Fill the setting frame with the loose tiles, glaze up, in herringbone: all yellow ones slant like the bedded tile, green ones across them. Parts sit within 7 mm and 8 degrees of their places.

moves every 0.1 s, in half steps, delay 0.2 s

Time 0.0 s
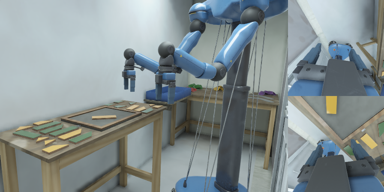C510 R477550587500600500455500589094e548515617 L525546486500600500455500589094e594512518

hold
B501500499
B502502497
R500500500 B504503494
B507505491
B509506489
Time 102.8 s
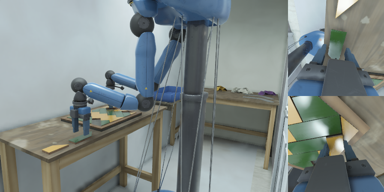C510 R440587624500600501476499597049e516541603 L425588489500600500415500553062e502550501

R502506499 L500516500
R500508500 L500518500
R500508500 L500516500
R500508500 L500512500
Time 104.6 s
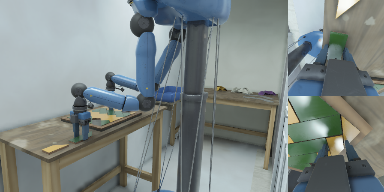C510 R441590624500600501476499597057e517541602 L425594489500600500414500552049e503550501

R500492500 L501488502
R506486504500504500500 L499478503500502500500
R516482510500508500500 L499468503500506500500
R532480520500516500500 L502464513500516500500
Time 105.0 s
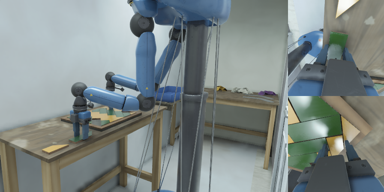C510 R441590624500600501476499597057e517541602 L425593489500600500414500552049e503550501

R552480533500526500500 L504464527500530500500
R569486542500534500500 L506472544500548500500
R580492550500540500500 L507484559500566500500
R585496556500544500500 L507494568500578500500
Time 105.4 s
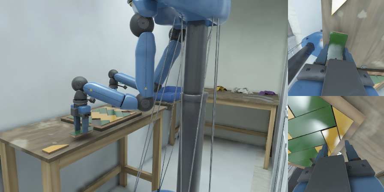C510 R447585629500600501489499599057e521543603 L425586493500600500422500563049e502550501

R588498557500546500500 L507498573502586499500
R587500555500546500500 L506500575502588499500
R587500555499546498500 L506500575502586499500
R587500555499544498500 L507498574502586499500
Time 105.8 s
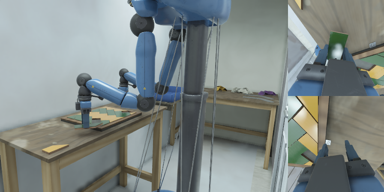C510 R466584640500600500522500598057e534547603 L427584507500600499469500595049e503550500

R587500555502544499500 L508498576502588499500
R589500554502546499500 L507500577502588499500
R588500557501546497500 L506500575500586500500
R585500556501544497500 L507502574501584502500
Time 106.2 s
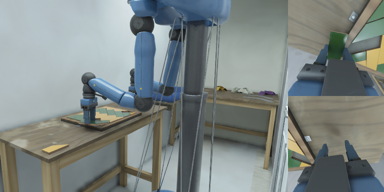C510 R485584653500600500554500584057e543549602 L428584524500600500535500594049e500550499

R582500553500542500500 L507504573503582501500
R571500545500536500500 L506508562502572499500
R558500536502528499500 L503508547500556500500
R539500525501520497500 L502508532500538500500
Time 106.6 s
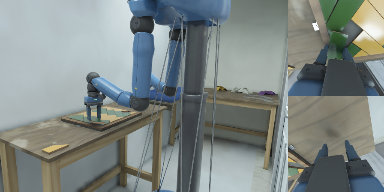C510 R507584666499600500581501559057e548549602 L430585542500600500588500547049e494550502

R520500513501510497500 L502506517502520499500
R507500505500504500500 L501502506502508499500
L500500500
hold
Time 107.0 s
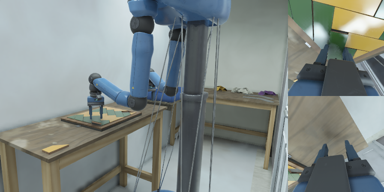C510 R514584670500600500588500548057e548549602 L431587548500600500597500524049e493550503

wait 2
L500500500
hold
L500502500
L500506500
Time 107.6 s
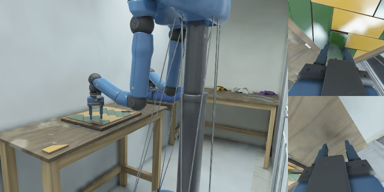C510 R514584671500600500588500548057e548549603 L431587548500600501597499523049e493550503

L500508500
L500508500
L500508500
L500506500
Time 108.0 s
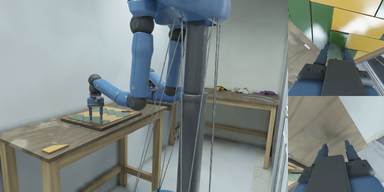C510 R514584671500600500588500548057e548549603 L430589548500600501597499524049e493550503

hold
L502500499
hold
hold
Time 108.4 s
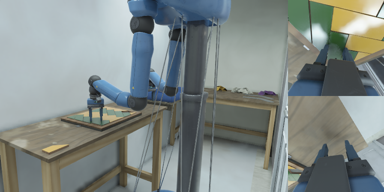C510 R514584671500600500588500548057e548549603 L430590548500600501597499524049e493550503

L500500500500500500510
L500500500500500500508
hold
hold
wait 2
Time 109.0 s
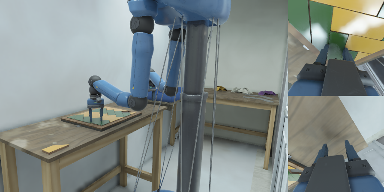C510 R514584671500600500588500548057e548549603 L431590548500600501597499524053e494550503

L500498500
L500494500
L498490496500502500505
L495484485500504500500
L491480469500508500500
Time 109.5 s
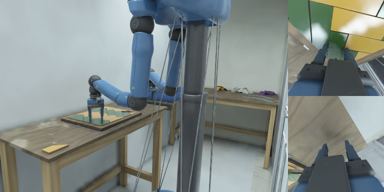C510 R514584671500600500588500548057e548549603 L431590548500600501597499524057e493550503

L484480441500514500500
L477482416498522501500
L470488394498526501500
L466494381500530500500
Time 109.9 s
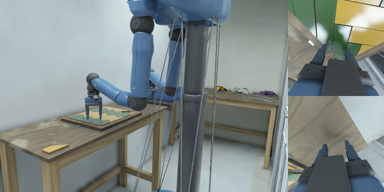C510 R514584671500600500588500548057e548549603 L428586541500600501599499517062e494550502

L463498375500532500500
L463500374498532501500
L462500372498532501500
L462500372498532501500
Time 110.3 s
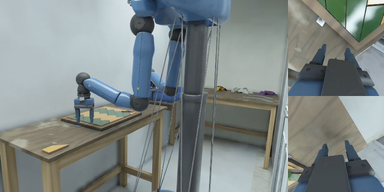C510 R514584671500600500588500548057e548549603 L421584516501600501600500495062e495550500

L463500374498532501500
L463502374498532501500
L464506377496530500500
L466510385496528500500
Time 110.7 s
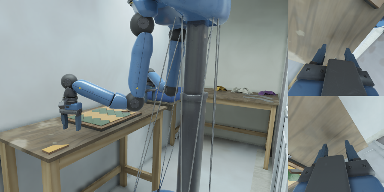C510 R514584671500600500588500548057e548549603 L412584485500600502595500468062e485549497

L471512405498524501500
L478512428498518501500
L488512457498512501500
L495508480
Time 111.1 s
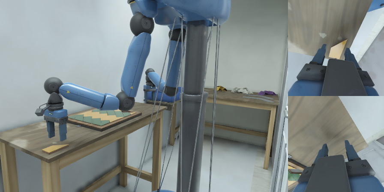C510 R514584671500600500588500548057e548549603 L406586464501600501588500452062e477547492

hold
hold
hold
hold
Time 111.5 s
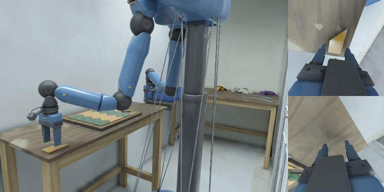C510 R514584671500600500588500548057e548549603 L404588458501600500585500447062e475546490

L499504498
L499508498
L500512500
L500516500
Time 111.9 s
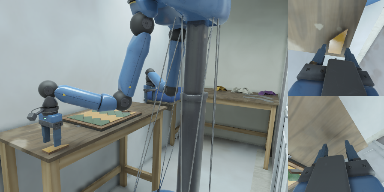C510 R514584671500600500588500548057e548549603 L404589458500600500585500447062e475546490

L500518500500502500500
L500518500
L500514500
L500510500500500500477
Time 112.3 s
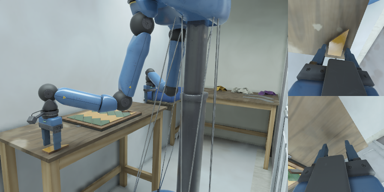C510 R514584671500600500588500548057e548549603 L404593458501600500585500447062e475547490

hold
hold
hold
hold
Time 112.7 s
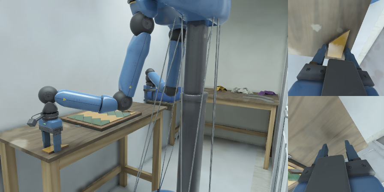C510 R514584671500600500588500548057e548549603 L404594458501600500584499447062e475547490

hold
L500498500
L500492500
L501482502
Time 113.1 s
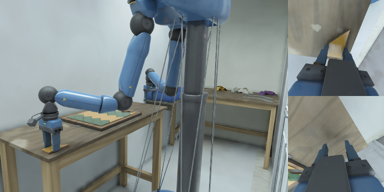C510 R514584671500600500588500548057e548549603 L404594458501600500584500447049e475547490

L502472504
L505466511
L514464529500504500500
L525470550500508500500
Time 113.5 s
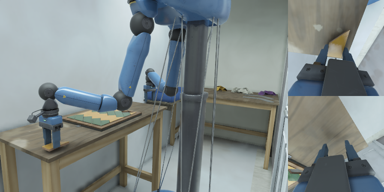C510 R514584671500600500588500548057e548549603 L404589459500600500584500447049e475547491

L534480575500512500500
L541490593502514499500
L547496606502516499500
L552500610500516500500
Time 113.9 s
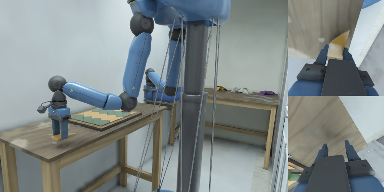C510 R514584671500600500588500548057e548549603 L410584472500600500581500441049e481548495

L552500610502516499500
L552500610502518499500
L550500611502518499500
L550500611502516499500
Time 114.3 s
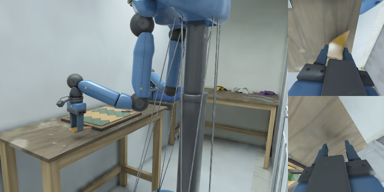C510 R514584671500600500588500548057e548549603 L423584499500600499571499430049e498550500

L550500611502516499500
L551502613502516499500
L551502613502516499500
L550500611502518499500
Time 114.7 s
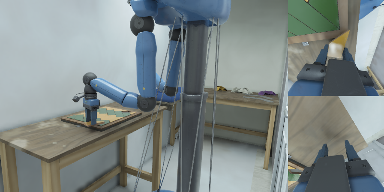C510 R514584671500600500588500548057e548549603 L432584520500600499563499422049e504550498

L550500611502518499500
L551500613502516499500
L549500614502516499500
L549500614502516499500
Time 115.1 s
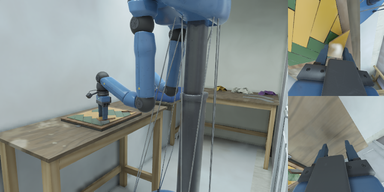C510 R514584671500600500588500548057e548549603 L445584548500600499551499414049e501550497

L551500613502518499500
L551500613502518499500
L550500616502516499500
L550500616502516499500
